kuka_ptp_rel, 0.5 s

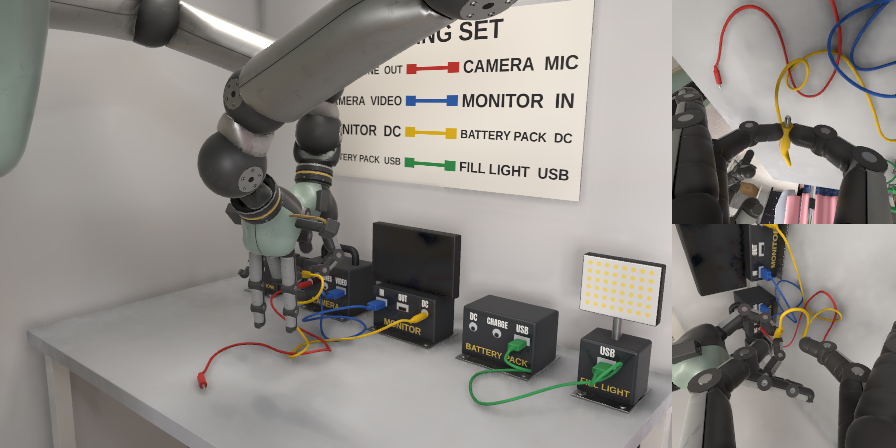R joints 88 0 -114 108 -43 -53 -32, 487 181 172, 61 44 -66, -55 -36 -75, 29, tips 0 -24 145, 23 101 131, 0 23 147, -23 103 129. L joints 92 38 -114 79 -71 26 -57, 524 242 125, -28 -22 -93, 95 -17 -25, 4, tips 0 14 128, 23 -84 143, 0 -8 130, -23 -89 140. Torso joints 862. Base. Camera 65 -567 395, 53 82 -20, 84 -54 0

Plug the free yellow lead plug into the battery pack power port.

R: PTP_REL {A1 -0.63, A2 -1.09, A3 -1.10, A4 -2.69, A5 2.61, A6 0.87, A7 -2.01}
R: GRIP(28.9)
L: PTP_REL {A1 -0.37, A2 -1.84, A3 0.27, A4 -1.35, A5 -0.42, A6 1.66, A7 0.63}
L: GRIP(0.0)
SET_torso({t1 0.9})
